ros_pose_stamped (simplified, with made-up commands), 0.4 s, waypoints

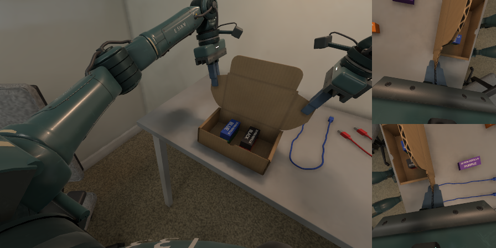R 564 -84 162, 5 29 -95, 99 -16 0, 2. L 607 183 156, -6 -31 -95, -98 19 0, 2. Base. Camera 104 39 414, 67 34 -65, 46 -89 0
right_pose: {position: {x: 0.5641, y: -0.0842, z: 0.1618}, orientation: {x: -0.752, y: -0.642, z: -0.116, w: 0.096}}
right_gripper: {position: 0.0021}
left_pose: {position: {x: 0.6073, y: 0.1831, z: 0.1565}, orientation: {x: 0.629, y: -0.761, z: 0.101, w: 0.120}}
left_gripper: {position: 0.0021}
base: {forward: 0.0000, left: 0.0000, turn_left: 0.000}

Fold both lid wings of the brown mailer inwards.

right_pose: {position: {x: 0.5597, y: -0.0825, z: 0.1618}, orientation: {x: -0.788, y: -0.597, z: -0.121, w: 0.090}}
right_gripper: {position: 0.0001}
left_pose: {position: {x: 0.6025, y: 0.1829, z: 0.1565}, orientation: {x: 0.673, y: -0.722, z: 0.107, w: 0.116}}
left_gripper: {position: 0.0000}
base: {forward: 0.0004, left: 0.0000, turn_left: 0.000}
